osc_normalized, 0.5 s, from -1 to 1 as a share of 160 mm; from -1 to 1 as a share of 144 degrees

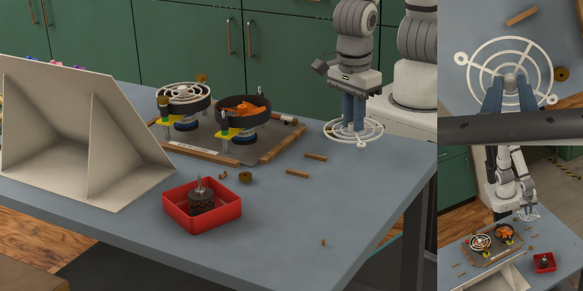R 397 52 65, 1 0 -100, -13 -99 0, 20. Base. Camera 1481 894 699, -58 -68 -44, -74 67 -7

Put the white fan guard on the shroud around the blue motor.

[0.310, -0.517, 0.325, -0.001, -0.001, -0.094, 1.00, 0.000, 0.000, 0.000]
